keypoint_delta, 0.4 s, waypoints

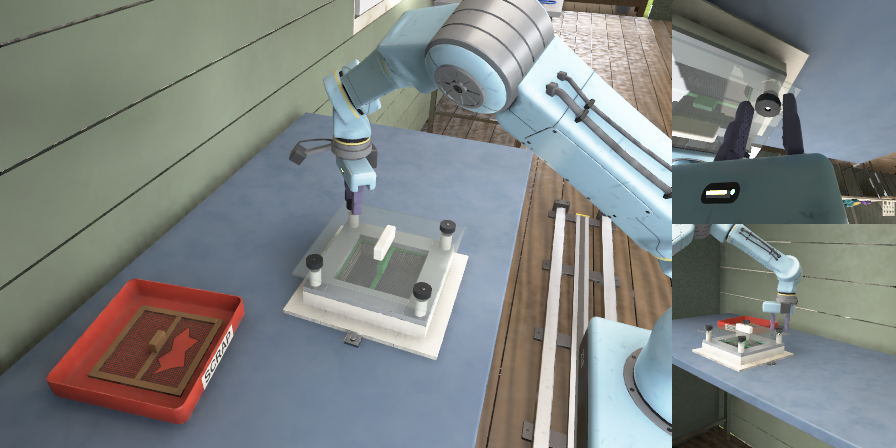R 26 486 767, 0 100 -1, -24 1 97, 36. Base. Camera 585, 0 58 81, 100 0 0

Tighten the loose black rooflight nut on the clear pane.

R489500490538501533462500465 B500500500
